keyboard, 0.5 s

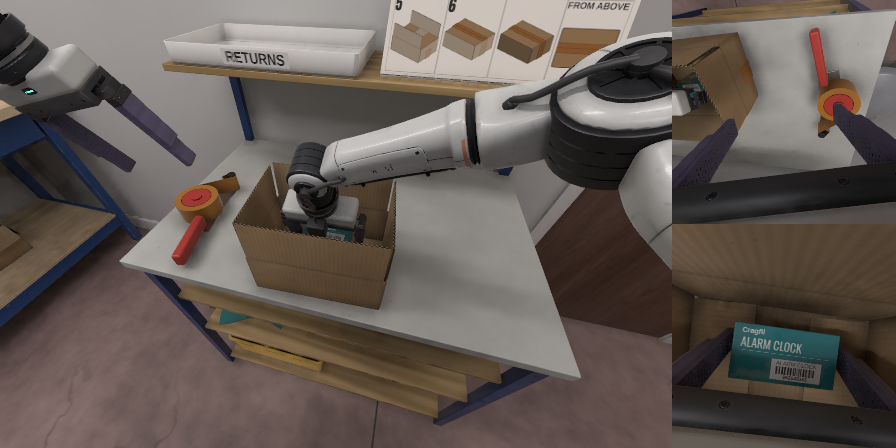R -17 452 391, 7 94 32, 98 0 -21, 128. L -308 236 382, 28 92 29, -95 22 20, 128. Base. Head 3 46. Camera 1294, 0 72 70, 100 0 0

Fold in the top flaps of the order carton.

R> r49
